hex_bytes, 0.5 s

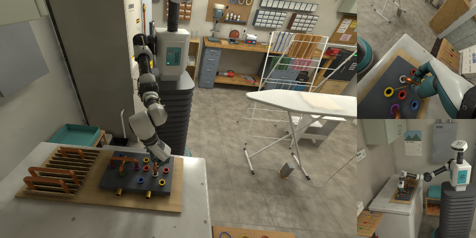R -47 581 450, -25 97 2, 97 25 -6, 9, tips 15 34 124, 23 58 125, 6 58 125, -10 43 56, -22 42 51. Base. Camera 695, 5 61 79, 100 -8 0

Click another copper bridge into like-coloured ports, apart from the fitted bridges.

7FC83487088D80D7E9FFF800800800800800800800800800800800800800800800800800800
